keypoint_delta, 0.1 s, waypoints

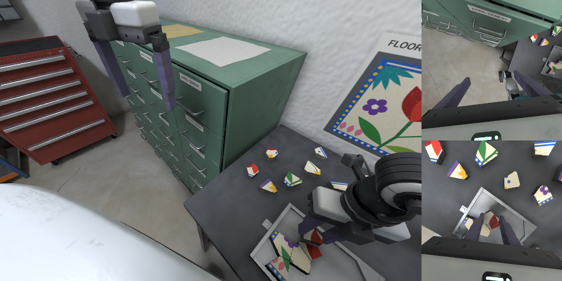R 260 439 100, 0 100 0, 93 0 -36, 44. L -150 188 321, 0 100 0, 91 0 -41, 128. Base. Camera 500, 0 72 69, 100 0 0

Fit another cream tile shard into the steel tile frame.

R501508501509499496491499504 L501500500 B500500500
